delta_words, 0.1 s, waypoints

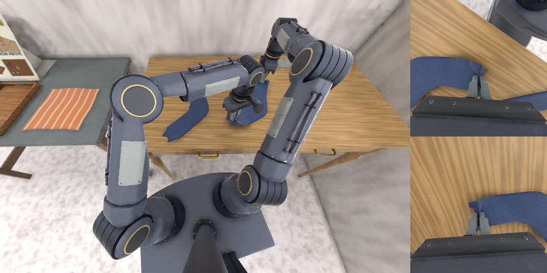R 295 490 603, 0 100 0, -16 0 -99, 5. L 125 489 363, 0 100 0, -90 0 -45, 5. Base. Camera 1344, 0 88 48, 100 0 0

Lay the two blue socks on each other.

R up 5 near 2 tipaway 0 open 2 L up 5 near 1 tipaway 0 close 5 B500500500
